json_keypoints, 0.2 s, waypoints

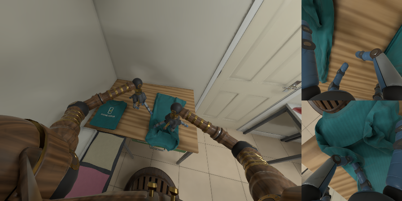R 548 -86 856, -1 -1 -100, 98 21 -1, 3, tips 0 -10 178, 146 0 157, -1 13 179, -143 0 160. L 686 227 917, 0 0 -100, -86 51 0, 40, tips 0 30 179, 145 0 159, 0 -30 179, -145 0 159. Base. Head 11 49. Camera 114 15 1696, 64 12 -76, 18 -98 0
{"right": {"points": [548.4, -84.4, 976.0, 536.6, -88.1, 856.1, 559.0, -83.4, 856.0], "thumb": [0.0, -9.7, 178.1], "index": [145.8, 0.0, 157.1], "middle": [-1.3, 12.8, 179.1], "ring": [-143.4, 0.0, 159.9]}, "left": {"points": [686.6, 226.8, 1037.4, 660.6, 242.3, 917.4, 712.0, 211.5, 917.3], "thumb": [0.0, 29.8, 178.7], "index": [144.6, -0.1, 158.9], "middle": [0.1, -29.7, 178.6], "ring": [-144.8, 0.0, 158.7]}, "base": [0.0, 0.0, 0.000], "head": [0.184, 0.855]}

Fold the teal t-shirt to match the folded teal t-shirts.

{"right": {"points": [547.4, -58.1, 947.4, 537.8, -60.6, 827.4, 557.2, -55.9, 827.4], "thumb": [0.0, -1.5, 173.3], "index": [145.4, 0.0, 157.4], "middle": [0.0, 3.7, 174.2], "ring": [-146.6, 0.0, 157.0]}, "left": {"points": [691.5, 229.9, 1037.4, 665.2, 245.4, 917.5, 716.7, 214.7, 917.2], "thumb": [0.0, 29.5, 178.0], "index": [146.3, -0.1, 157.9], "middle": [0.1, -30.1, 178.8], "ring": [-145.6, 0.0, 158.3]}}
